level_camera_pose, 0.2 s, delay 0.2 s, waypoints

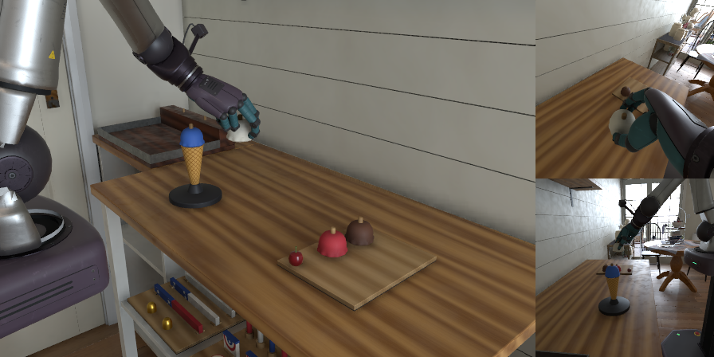R -58 272 983, 26 87 42, 85 0 -53, 45, tips 15 17 124, 24 75 125, 5 78 125, -10 43 56, -22 42 51. Camera 493, 0 36 93, 100 1 0
R485568496526587542585500447045t500500500i500500500m500500500r500500500l500500500

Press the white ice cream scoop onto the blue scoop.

R460564511517587546594500465030t503538488i498481495m501479494r499500500
